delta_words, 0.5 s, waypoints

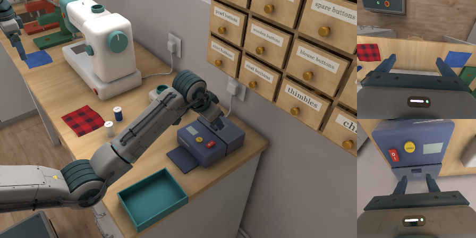R 109 625 658, 40 87 30, -60 0 80, 50. L -589 534 944, 0 100 0, -60 0 80, 110. Camera 729, 0 68 73, 100 0 0

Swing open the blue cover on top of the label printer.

R right 4 down 22 away 2 L tipaway 0
